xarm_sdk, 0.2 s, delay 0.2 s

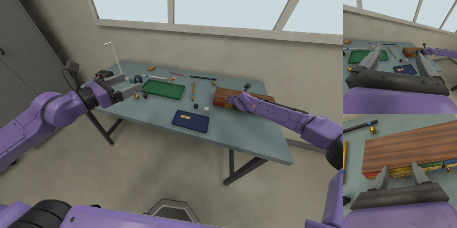R 746 -322 84, 77 -16 -61, -20 -98 0, 62. L 470 204 349, 81 -59 -7, -58 -81 5, 94. Base. Camera 129 11 573, 68 8 -73, 12 -99 0
right.set_servo_cartesian([745.9, -322.1, 84.3, 179.6, -52.4, -11.5])
right.set_gripper_position(560)
left.set_servo_cartesian([469.9, 204.4, 348.6, 144.8, -85.2, -0.6])
left.set_gripper_position(850)
base.move(0.0, 0.0, 0.0)

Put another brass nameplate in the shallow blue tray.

right.set_servo_cartesian([746.2, -323.9, 82.2, 179.4, -52.0, -11.3])
right.set_gripper_position(650)
left.set_servo_cartesian([470.2, 203.7, 348.6, 145.2, -85.1, -1.1])
